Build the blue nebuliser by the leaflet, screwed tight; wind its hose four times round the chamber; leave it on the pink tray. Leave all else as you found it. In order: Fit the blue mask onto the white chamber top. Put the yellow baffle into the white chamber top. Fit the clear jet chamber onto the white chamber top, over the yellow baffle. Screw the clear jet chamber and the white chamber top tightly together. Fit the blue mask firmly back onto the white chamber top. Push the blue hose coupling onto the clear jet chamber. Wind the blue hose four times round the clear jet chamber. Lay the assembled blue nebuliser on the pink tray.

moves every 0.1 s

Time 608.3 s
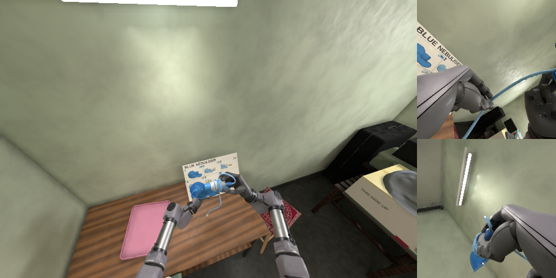C540 R518634330409470471487454588028t514524625i522566625m505568626r488543556l472540551e562638247 L511672344599485509510505401002t515464626i521446626m505448627r489460566l473462560e451650243 E506540

Lt501491497i500505498m500505497
Lt501486496i500506498m500506496r500500498l500500499
Lt502481494i499508497m500509496r500500497l500500497
Lr500500497
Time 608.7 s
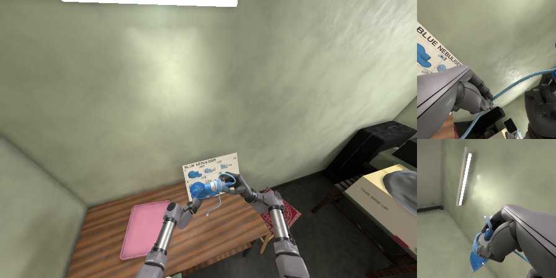C540 R518634330409470471487454588028t514524625i522566625m505568626r488543556l472540551e562638247 L511672344599485509510505401001t514463626i521447626m505448626r489460564l473462558e451650243 E506540

Lr500500497l500500497
Lr500500497l500500498
Lr500500497l500500498
Lr500500497l500500498
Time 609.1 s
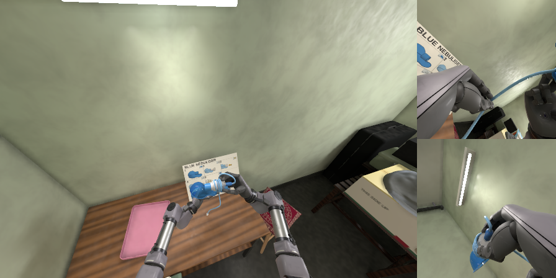C540 R518634330409470471487454588028t514524625i522566625m505568626r488543556l472540551e562638247 L511672344599485509510505401000t514463626i521447626m505449627r489460561l473462555e451650243 E506540

Lr500499497l500499498
Lr500499497l500499498
Ll500499498
Lr500499498l500499498
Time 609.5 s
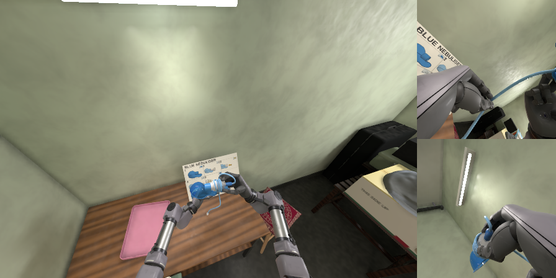C540 R518634330409470471487454588028t514524625i522566625m505568626r488543556l472540551e562638247 L511672344599485509510505401000t514463626i521447626m505449627r488459557l473461553e451650243 E506540

hold
Lr500498499l500499499
hold
R500501499499499500500 L499501500500500501500
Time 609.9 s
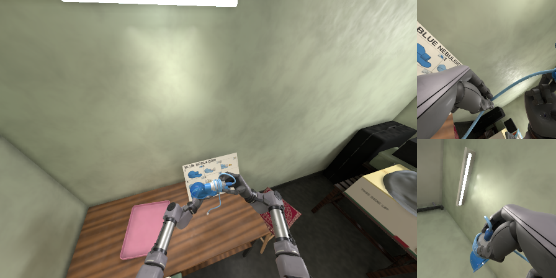C540 R518634330409470471487454588028t514524625i522566625m505568626r488543556l472540551e562638247 L511672344599485509510505401000t514463626i521447626m505449627r488457556l472460551e451650243 E506540

R500508494494494499500 L495506500501502506500
R500517489488489498500 L490511500502505512500
R502524484484486496500 L488515499504508516500
R505527481481484494500 L490517497505509519500
